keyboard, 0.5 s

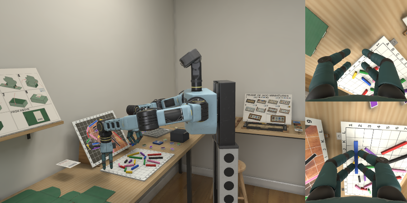R -139 497 1487, 1 100 0, 90 -1 -43, 5, tips 19 -10 131, 19 11 131, -19 11 130, -19 -10 131. L -265 517 1176, 0 100 0, -20 0 98, 25, tips 19 21 131, 19 -21 131, -19 -21 131, -19 21 131. Base. Camera 585, -1 15 99, 100 4 0

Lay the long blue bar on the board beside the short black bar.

R> a58 f28 s100 q6 x5 L> s1
